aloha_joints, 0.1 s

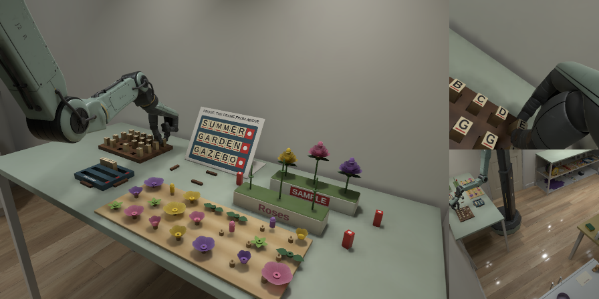R joints -65 18 82 -16 -65 26, 379 553 47, 2 2 -100, 75 66 2, 2, tips 19 40 148, 22 70 150, 8 53 85, -13 48 76. Torso joints 693. Camera 351 -544 445, 22 90 -38, 97 -23 3
[-1.128, 0.310, 1.437, -0.276, -1.134, 0.447, 0.02, 0.019, 0.040, 0.148, 0.022, 0.070, 0.150, 0.008, 0.053, 0.085, -0.013, 0.048, 0.076, 0.693]

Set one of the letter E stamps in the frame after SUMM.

[-1.128, 0.311, 1.447, -0.274, -1.144, 0.444, 0.00, 0.020, 0.052, 0.145, 0.024, 0.057, 0.146, 0.008, 0.053, 0.082, -0.013, 0.048, 0.073, 0.693]
